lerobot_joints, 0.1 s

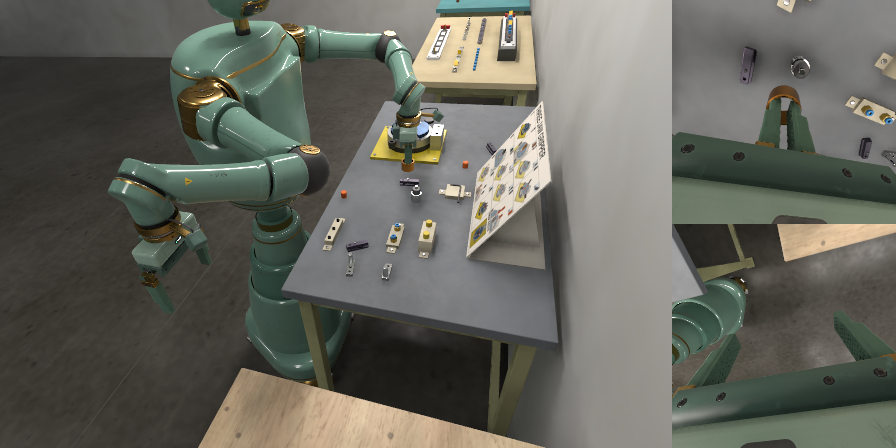R joints 83 17 78 118 39 139 -7, 162 -580 274, 0 0 -100, 0 -100 0, 110. L joints 83 33 -94 103 109 -99 111, 436 126 136, 0 0 -100, 16 -99 0, 9. Torso joints 419. Base. Camera 635 -972 805, -30 72 -63, 95 31 -10
{"right_j1.pos": 83.0, "right_j2.pos": 17.2, "right_j3.pos": 77.6, "right_j4.pos": 117.8, "right_j5.pos": 38.6, "right_j6.pos": 139.3, "right_j7.pos": -7.0, "right_grip.pos": 100, "left_j1.pos": 83.1, "left_j2.pos": 33.0, "left_j3.pos": -93.9, "left_j4.pos": 103.3, "left_j5.pos": 109.2, "left_j6.pos": -99.2, "left_j7.pos": 111.2, "left_grip.pos": 8, "t1.pos": 419.2, "forward.pos": 0.0, "left.pos": 0.0, "turn_left.pos": 0.0}

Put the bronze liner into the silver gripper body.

{"right_j1.pos": 82.9, "right_j2.pos": 17.2, "right_j3.pos": 77.6, "right_j4.pos": 117.8, "right_j5.pos": 38.6, "right_j6.pos": 139.2, "right_j7.pos": -7.0, "right_grip.pos": 100, "left_j1.pos": 84.5, "left_j2.pos": 44.2, "left_j3.pos": -93.8, "left_j4.pos": 109.3, "left_j5.pos": 111.1, "left_j6.pos": -99.6, "left_j7.pos": 110.0, "left_grip.pos": 15, "t1.pos": 419.2, "forward.pos": 0.1, "left.pos": -0.2, "turn_left.pos": 0.0}
